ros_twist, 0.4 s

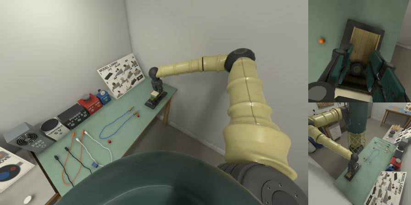R 813 -225 844, 18 -23 -96, -74 -67 2, 36. Base. Camera 127 -19 1489, 64 -15 -75, -23 -97 0

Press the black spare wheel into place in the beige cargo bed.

twist: {linear: {x: 0.000, y: -0.004, z: 0.001}, angular: {x: 0.00, y: 0.00, z: 0.00}}
gripper: {position: 0.036}
cmd_vel: {linear: {x: 0.000, y: 0.000}, angular: {z: 0.000}}
